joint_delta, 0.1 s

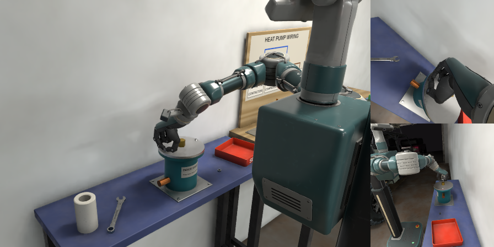R joints 98 34 -102 118 55 -76 87, 511 -7 929, -2 -1 -100, 100 7 -2, 1, tips 18 34 106, 18 58 108, 7 44 66, -10 40 59, -21 40 53. Torso joints 647. Camera -198 606 1407, 66 -65 -38, -69 -72 2

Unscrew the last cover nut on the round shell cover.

R515565476485573709192499t500508496i502491495m500500498r500501499l500501499 T501
